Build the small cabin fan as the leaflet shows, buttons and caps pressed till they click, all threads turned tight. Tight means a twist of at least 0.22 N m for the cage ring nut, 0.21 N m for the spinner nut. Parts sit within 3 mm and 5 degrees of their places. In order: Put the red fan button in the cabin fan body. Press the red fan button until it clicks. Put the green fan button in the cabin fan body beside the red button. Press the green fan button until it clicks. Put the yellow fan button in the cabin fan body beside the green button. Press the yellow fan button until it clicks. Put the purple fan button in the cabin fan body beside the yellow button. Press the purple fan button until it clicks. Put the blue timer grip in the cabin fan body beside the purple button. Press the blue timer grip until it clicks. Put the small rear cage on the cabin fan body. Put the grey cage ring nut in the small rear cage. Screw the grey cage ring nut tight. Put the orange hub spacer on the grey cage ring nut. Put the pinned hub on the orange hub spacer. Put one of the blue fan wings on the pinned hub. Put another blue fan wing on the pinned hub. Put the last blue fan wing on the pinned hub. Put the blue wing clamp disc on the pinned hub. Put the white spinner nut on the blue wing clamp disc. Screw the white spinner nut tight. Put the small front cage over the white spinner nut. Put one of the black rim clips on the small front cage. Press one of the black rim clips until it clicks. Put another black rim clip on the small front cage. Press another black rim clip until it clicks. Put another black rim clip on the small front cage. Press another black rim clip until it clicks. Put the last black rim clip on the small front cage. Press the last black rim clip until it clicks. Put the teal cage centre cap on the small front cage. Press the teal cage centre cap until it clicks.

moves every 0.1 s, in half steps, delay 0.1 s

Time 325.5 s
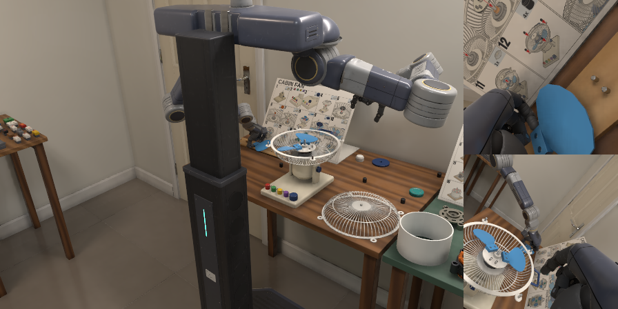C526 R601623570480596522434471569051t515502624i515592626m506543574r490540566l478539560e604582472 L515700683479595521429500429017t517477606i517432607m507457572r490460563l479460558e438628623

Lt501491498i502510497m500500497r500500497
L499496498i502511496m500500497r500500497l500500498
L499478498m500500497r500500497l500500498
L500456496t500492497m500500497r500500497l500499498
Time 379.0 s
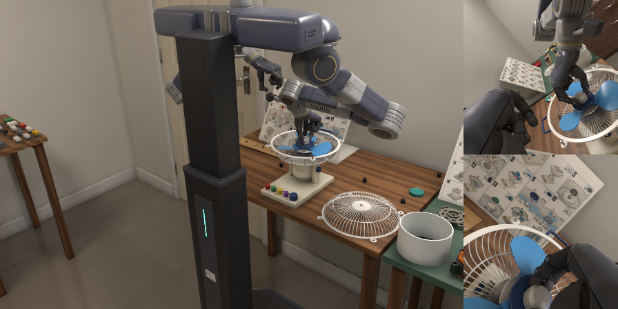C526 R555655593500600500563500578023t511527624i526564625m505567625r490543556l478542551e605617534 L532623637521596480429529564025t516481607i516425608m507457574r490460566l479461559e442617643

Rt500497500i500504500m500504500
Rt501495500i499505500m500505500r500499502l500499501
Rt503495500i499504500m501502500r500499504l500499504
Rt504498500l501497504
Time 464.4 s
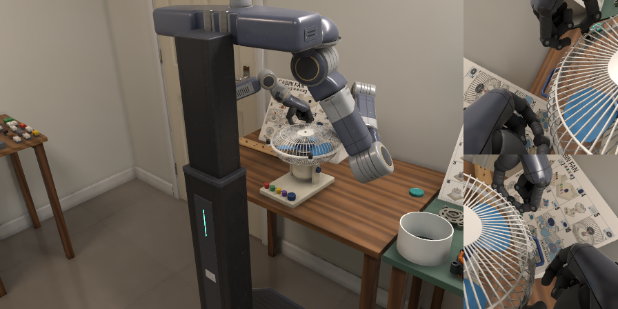C526 R589655596500600507491493599010t517530604i517567608m506543574r490540566l478539559e583630494 L558658627507600500400507497003t518467607i519443608m507455562r490457555l478458550e456635625

R498492496t503487506
R498474496
R500462496
R498466496t499505498
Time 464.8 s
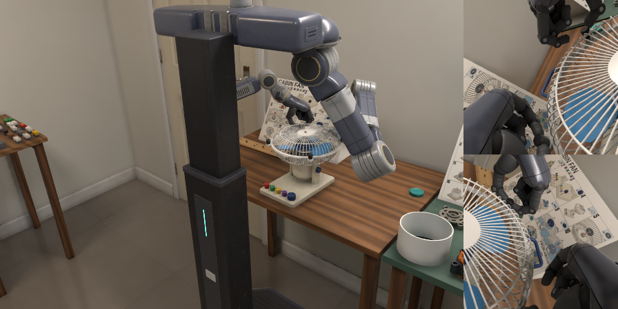C526 R589651596499600507491493599022t519518610i517567608m506543574r490540566l478539559e585629495 L558658627507600500400507497003t518467607i519443608m507455562r490457555l478458550e456635625

R499484498t498508497
Rt498508497
hold
hold
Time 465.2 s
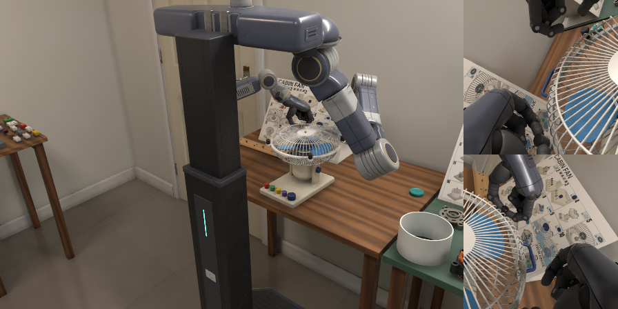C526 R589648595499600507491493599014t517526607i517567608m506543574r490540566l478539559e586629495 L558658627507600500400507497003t518467607i519443608m507455562r490457555l478458550e456635625

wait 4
R499500498 Lt500495498i500505498
Lt499500500i500501500
Lt500502500i500499500
L500500500t500503501i500497500
Lt501504500i500496500
Lt500507501i499490500m500501503r500501502l500501501
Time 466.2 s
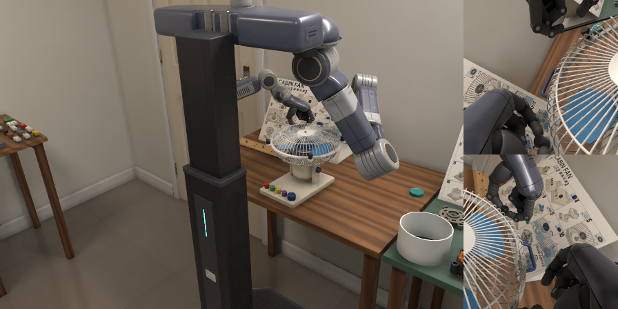C526 R589648595499600507491493599014t517526607i517567608m506543574r490540566l478539559e586629495 L558658627507600500400507497008t518471608i519440608m507455562r490457555l478458550e456635625

Lt499509500i499490499m500501506r500504504l501502505
Lt499504499i499493499r500501505l500502504
Lt499500498m500500506r500501503l501501506
Lt500498499i499499500m500500506r500499505
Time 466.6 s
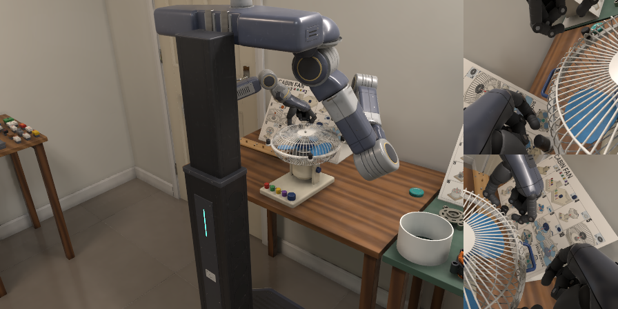C526 R589648595499600507491493599014t517526607i517567608m506543574r490540566l478539559e586629495 L558658627507600500400507497019t517477607i518431608m507456569r490459560l478460555e456635625

Lm500501505l501501504
Ll500500502
Lr500500502l500500501
hold
Lr500501501
Rt500500501i500501502 Lr500501501
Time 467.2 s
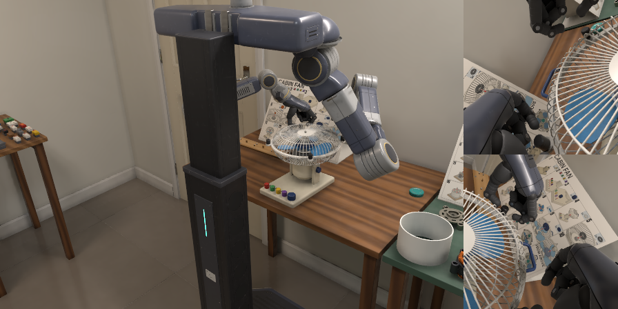C526 R589648595499600507491493599014t517526607i517567608m506543574r490540566l478539559e586629495 L558658627507600500400507497017t517476607i517430608m507457574r490460566l478461559e456635625

Rt500494509i498509511
Rt500481516i497523516
Rt500470516i498530513
Rt499470508i500524505
Rt498480500
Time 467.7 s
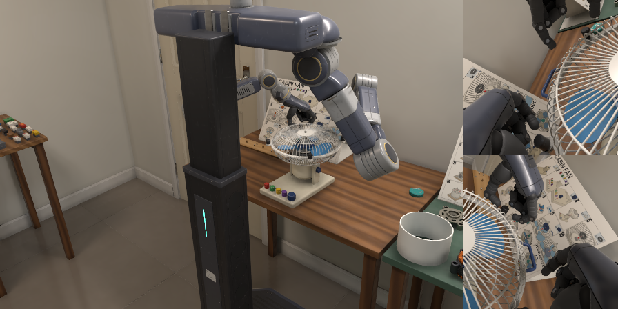C526 R589648595499600507491493599059t517497625i514600625m506543574r490540566l478539559e586629495 L558658627507600500400507497017t517476607i517430608m507457574r490460566l478461559e456635625

Ri501506498
hold
hold
Rt499499500
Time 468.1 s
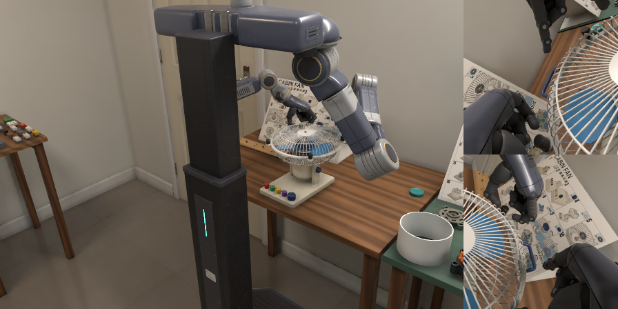C526 R589648595499600507491493599069t516488623i515601625m506543574r490540566l478539559e586629495 L558658627507600500400507497017t517476607i517430608m507457574r490460566l479461559e456635625

R505498496t499507501i499492500 L497492499
R516494491t500511501i500489500 L497478499
R531504482t500514501i500489500 L496466500499504498500
R547526473497498499500i500492500 L492458501500512496500
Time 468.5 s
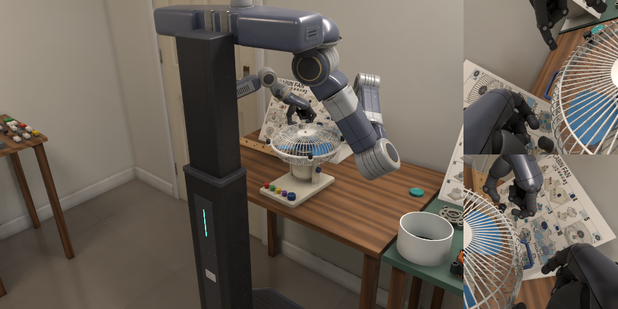C526 R593648594499600507490493599054t515498626i515591625m506543574r490540566l478539559e586628494 L558654627507600500400507498017t517476607i517430608m507457574r490460566l479461559e457635626

R562546466 L478454505499520494500
R573556461497498499500t500504498 L464454512499528492500
R580558458497496499500t500499500i500496500 L453454516499532492500
R582556457497496499500t500506501i501490500m500500499r500500498l501500499 L448454521498536490500
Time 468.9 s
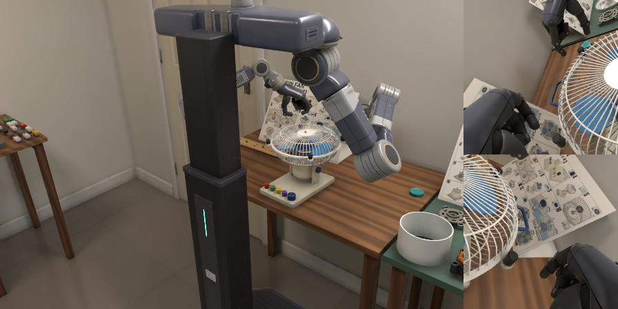C526 R611662585499600505488495599044t515504625i515584626m506543574r490540566l478539559e585626489 L550642630513599497403514521017t517476607i517430608m507457574r490460566l479461559e451629632

R583556455497498499500t500502500i501500500m500500501r501500500l501500500 L447454519498538490500
R585554454497498499500t500510500i500496500m500500499r500500499l500500499e520484496 L449452518496536491500
R585550454497498499500t500501499i500505499m500500501r500500501l500500501 L454450516494534492500
R585546454497498499500 L461452515494532492500
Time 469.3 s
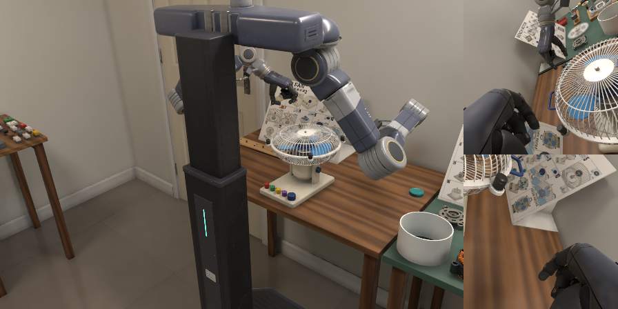C526 R628672576499600503486497599036t515511625i515581626m506543573r490540565l479539559e588624488 L541633633519598491412521542017t517476607i517430608m507457574r490460566l479461559e443623636

R579542456497498499500i500504500 L466458513495530493500
R573538461497498499500 L472462510496526495500
R560534467497498499500 L475466509496522495500
R549530472 L477472508496518495500
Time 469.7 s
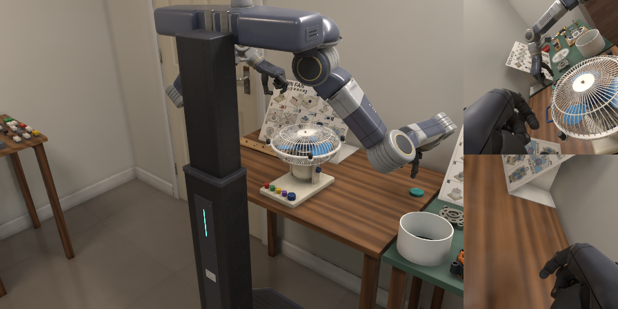C526 R644681568499600501485499599040t515508624i515585626m506543574r490540566l479539559e595621492 L535624636521596485423526558017t517476607i517430608m507457574r490460566l479461559e442619641

R534528478498498496500 L481482506497514497500
R519526487e514494511 L486496504497512499500
R508518494 L492504501497508499500
R503508497
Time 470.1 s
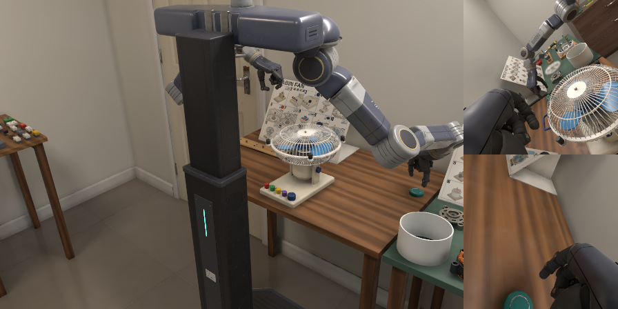C526 R650687565500600500484500599040t515508624i515585626m506543574r490540566l479539559e597620495 L532623637522596480430529565017t517476607i517430608m507457574r490460566l479461559e442618642

R499500498500500500500
hold
hold
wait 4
R497512499
